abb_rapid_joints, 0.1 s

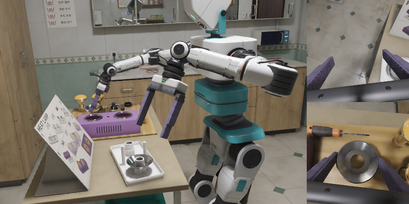R joints 70 59 -78 72 -112 57 30, 631 -481 79, 46 -11 -88, -22 -98 0, 105. L joints 95 77 -79 118 -108 89 59, 490 403 269, 47 17 -87, 34 -94 0, 128. Torso joints 383. Base. Camera 697 1232 625, -24 -92 -30, -96 26 -4
T_ROB_R: MoveAbsJ [70.2,59.0,-78.2,71.7,-111.9,56.5,29.8], vmax, fine, tool0;
T_ROB_R: g_MoveTo 105.3;
T_ROB_L: MoveAbsJ [95.3,76.7,-79.2,117.6,-107.6,88.7,59.1], vmax, fine, tool0;
T_ROB_L: g_MoveTo 128.0;
Set_torso [383.3];
Set_base [0.0,0.0,0.0];

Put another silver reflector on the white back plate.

T_ROB_R: MoveAbsJ [73.2,60.4,-77.2,79.5,-112.2,61.7,31.2], vmax, fine, tool0;
T_ROB_R: g_MoveTo 102.6;
